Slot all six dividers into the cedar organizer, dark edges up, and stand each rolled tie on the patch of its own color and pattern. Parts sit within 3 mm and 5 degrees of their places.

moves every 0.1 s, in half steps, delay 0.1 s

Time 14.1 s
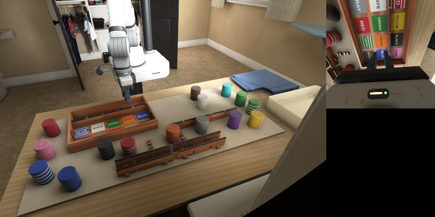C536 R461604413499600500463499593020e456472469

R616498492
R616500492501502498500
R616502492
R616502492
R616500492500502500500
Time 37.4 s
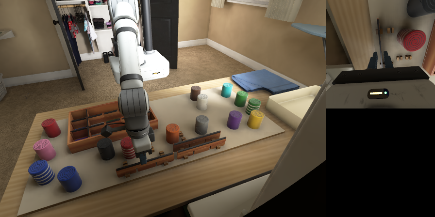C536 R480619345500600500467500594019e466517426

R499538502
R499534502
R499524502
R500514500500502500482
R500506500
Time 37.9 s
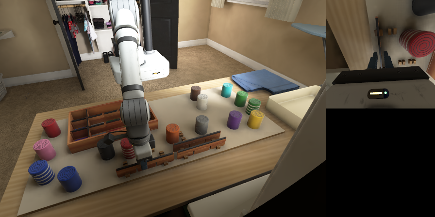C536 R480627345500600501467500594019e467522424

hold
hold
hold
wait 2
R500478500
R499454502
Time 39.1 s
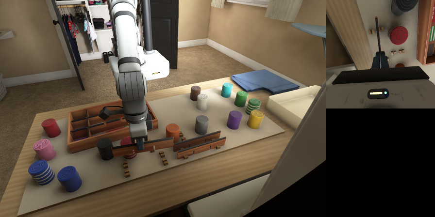C536 R478609352500600500482500598004e465508431

R484470568501538503500
R482480568501540503500
R482484568502540501500
R484488568502540501500
R484492568500538500500
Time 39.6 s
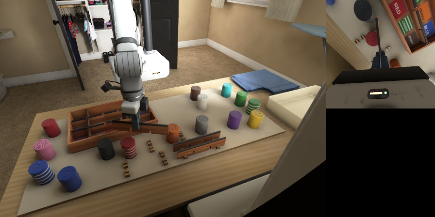C536 R474602369499600501517499599004e463492443

R484496566499538502500
R484496566501540503500
R484498566502540501500
R484498568502538501500
R482500568502538501500
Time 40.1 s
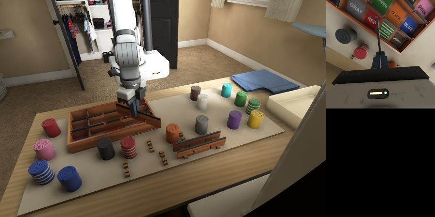C536 R470602386498600501550500587004e461482454

R484500568502540501500
R484500566502540501500
R484500568502538501500
R484504568502538501500
R484508568502540501500
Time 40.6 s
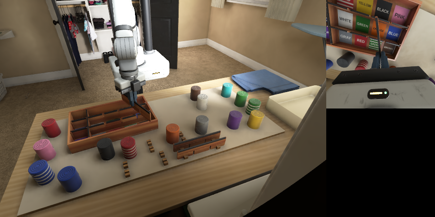C536 R466602403498600503576499565004e459475463

R484518566502540501500
R485528563502536501500
R489538547500528500500
R492540529500516500500
R496528513502508501500
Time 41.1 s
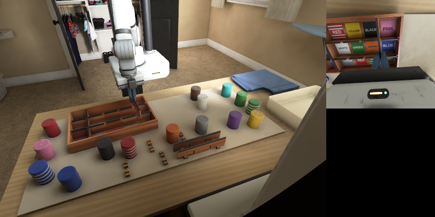C536 R463609418499600504592499539004e457473468

hold
R499500502500500500500
hold
R500500500
hold
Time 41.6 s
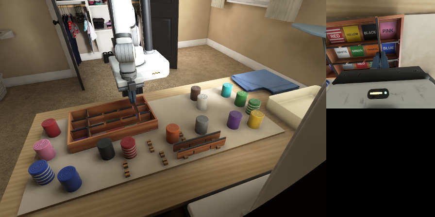C536 R463611419499600505593499538004e457474466

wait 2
R500502500
R501506498
R501508498499500502500
R501510498
R502510501
R503510499
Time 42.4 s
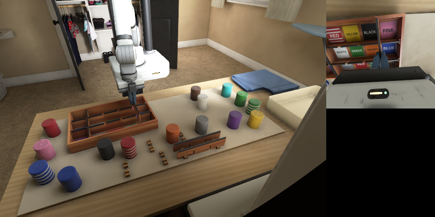C536 R463613419498600504593500538004e458475464

R501510496
R501510498
R501512498498500499500
R500512500496500499500
R500512500495500496500
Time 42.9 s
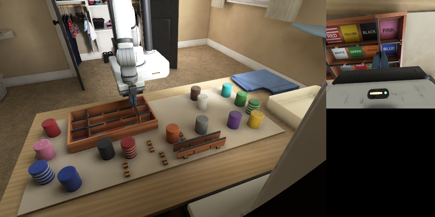C536 R463616419498600504593500538004e458476462

R499512502495500496500
R499512502496500499500
R500510500
R500510500
R500512500
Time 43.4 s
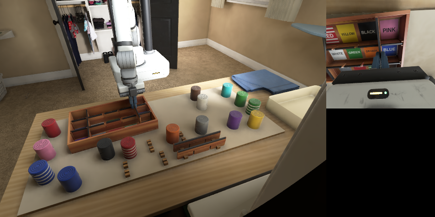C536 R463619419500600501593500538004e458477460

R499512502
R500512500
R500512500
R500512500
R500512500
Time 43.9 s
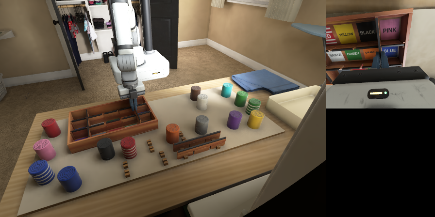C536 R463622419500600501593500538004e458479458

R500510500
R500510500
R500512500
R499512502
R500512500
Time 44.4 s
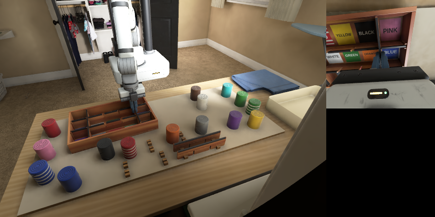C536 R463625419500600501593500538004e459481455

hold
R500502500
hold
hold
R500500500498500499515
hold
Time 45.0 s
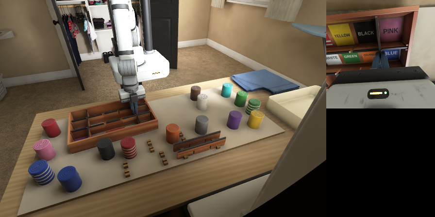C536 R463626419500600501593500538004e459482454

hold
R500496500
R500476500
R503452499500498500500
R516426491500488500500
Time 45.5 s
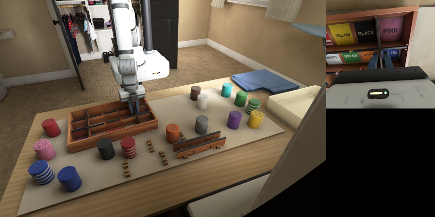C536 R463625419500600500593500538019e459481456

R530412478500480500500
R547420465500470500500
R556440460502464501500
R561460457502460501500
R561472455500460500500
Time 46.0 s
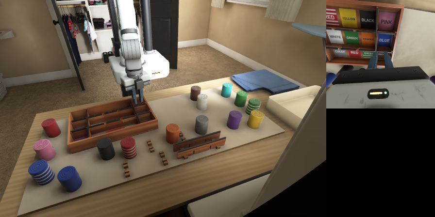C536 R471606413500600500583500555019e461473467

R561480457500460500500
R561486457500460500500
R561490457501460498500
R561494457501460498500
R561496457500460500500
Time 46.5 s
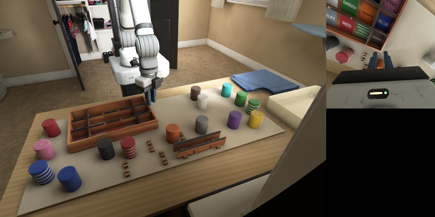C536 R487601401500600501559500581019e467476464

R563498458500460500500
R561500457498460499500
R561502457498460499500
R561506457500460500500
R563508458500460500500
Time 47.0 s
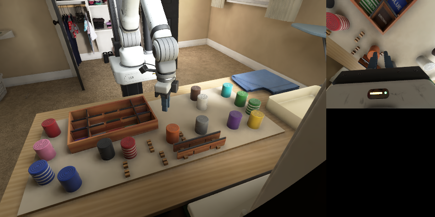C536 R502600390500600500527500596019e475483457

R561512455501460498500
R561514457501460498500
R561520457500462500500
R561528457498462499500
R558546458498462499500
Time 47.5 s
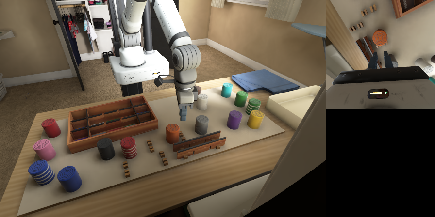C536 R518604379499600501492499600019e484494448

R550560464500466500500
R535564476500476500500
R519554487498488499500
R506530496
R500510500
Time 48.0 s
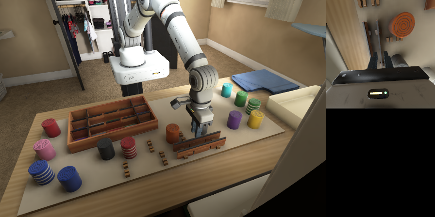C536 R529617371499600501468499595019e492509440

R500500500
hold
hold
R500516500
R500530500
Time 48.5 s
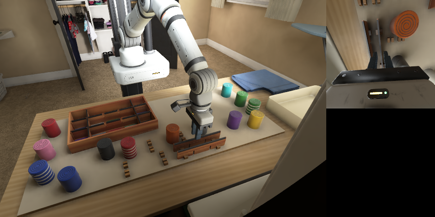C536 R529619371499600500468500595019e492509440

R500538500
R502534501
R500524500
R500514500501498498482
R500506500
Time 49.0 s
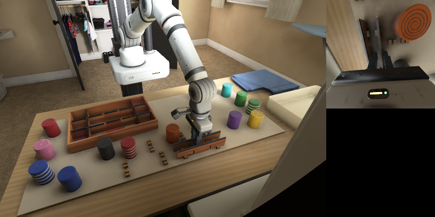C536 R529627371499600500468500595019e494514438

R499504502500500500500
hold
hold
hold
hold
R501480498
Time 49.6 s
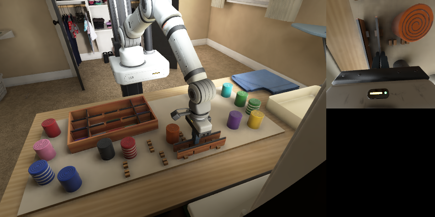C536 R529628371500600500467500594004e494514437

R498454499
R491422503500506500500
R480404510498512499500
R460406520500520500500
R442416527500528500500
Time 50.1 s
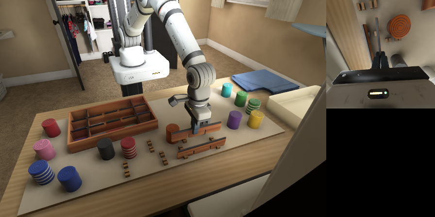C536 R526612372500600500472500596004e491506441

R432436532501536503500
R429450535501538503500
R427468535501538503500
R425476534499538502500
R425482534499538502500
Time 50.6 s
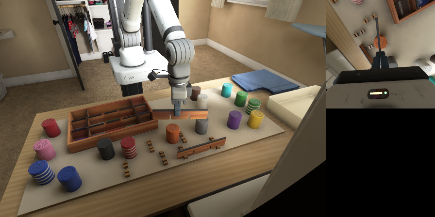C536 R509598381499600500504500600004e480489451

R427486537502538501500
R427490535502538501500
R427494535501538503500
R427496535501536503500
R427498535501538503500
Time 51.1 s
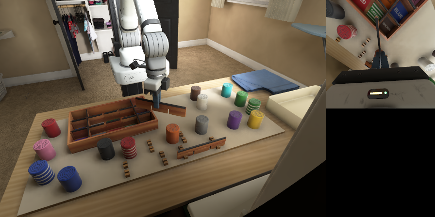C536 R490596390498600501537500593004e470480458

R427498535502538501500
R429500535500538500500
R429500537499538502500
R427502537501538503500
R427506535502538501500
